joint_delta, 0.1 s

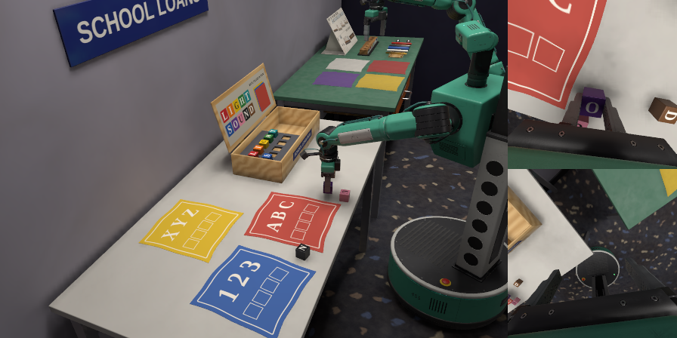R joints 148 4 -128 59 -28 101 -139, 577 -30 432, 0 0 -100, 0 -100 0, 110. L joints 43 129 -65 118 110 -66 31, 248 645 48, 0 0 -100, 64 -77 0, 34. Torso joints 462. Base. Camera -660 1674 961, 69 -51 -52, -63 -77 -7

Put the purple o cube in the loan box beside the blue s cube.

R499499500498500501500500 L487490576470531438497492 B500500500
